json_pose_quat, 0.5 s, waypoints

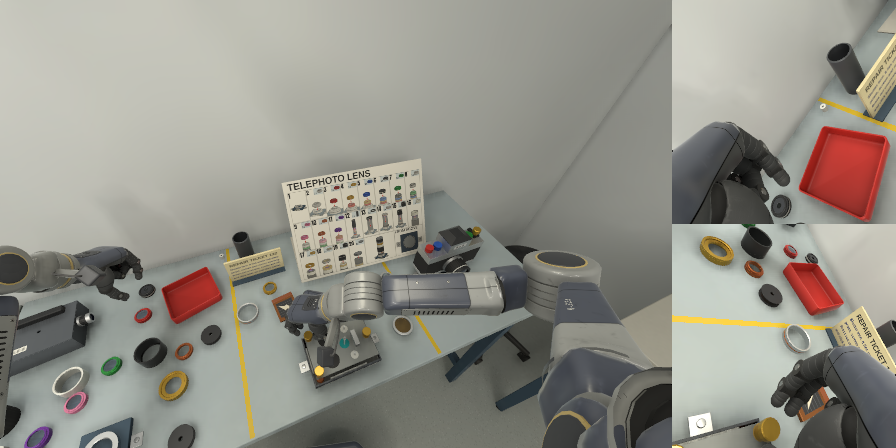R 381 27 88, 0 -1 -100, 46 89 -1, 31, tips 15 24 124, 24 70 125, 6 71 126, -10 40 66, -21 39 60. L 482 398 193, 0 0 -100, -99 17 0, 21, tips 15 -22 125, 15 -72 126, 6 -44 74, -10 -40 66, -21 -39 60. Base. Camera 114 -8 702, 70 -8 -71, -11 -99 0
{"right": {"position": [0.381, 0.027, 0.088], "rotation": [0.000, 0.239, 0.971, -0.003], "gripper": 0.031, "thumb": [0.015, 0.024, 0.124], "index": [0.024, 0.070, 0.125], "middle": [0.006, 0.071, 0.126], "ring": [-0.010, 0.040, 0.066], "little": [-0.021, 0.039, 0.060]}, "left": {"position": [0.482, 0.398, 0.193], "rotation": [0.001, 0.645, -0.764, 0.002], "gripper": 0.021, "thumb": [0.015, -0.022, 0.125], "index": [0.015, -0.072, 0.126], "middle": [0.006, -0.044, 0.074], "ring": [-0.010, -0.040, 0.066], "little": [-0.021, -0.039, 0.060]}, "base": [0.000, 0.000, 0.000]}

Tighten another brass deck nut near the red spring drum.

{"right": {"position": [0.382, 0.027, 0.074], "thumb": [0.014, 0.023, 0.124], "index": [0.023, 0.070, 0.125], "middle": [0.006, 0.070, 0.126]}, "left": {"position": [0.482, 0.398, 0.192], "thumb": [0.015, -0.022, 0.124], "middle": [0.006, -0.043, 0.074]}}
